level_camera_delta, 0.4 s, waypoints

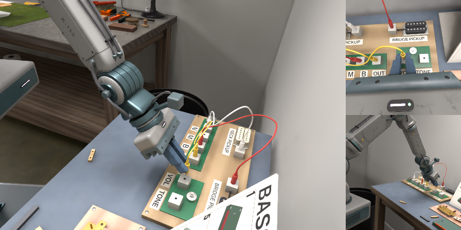R 48 392 369, 61 76 -21, -33 0 -94, 10. Camera 474, 4 57 82, 100 -7 0

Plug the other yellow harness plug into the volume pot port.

R498508501500500500490
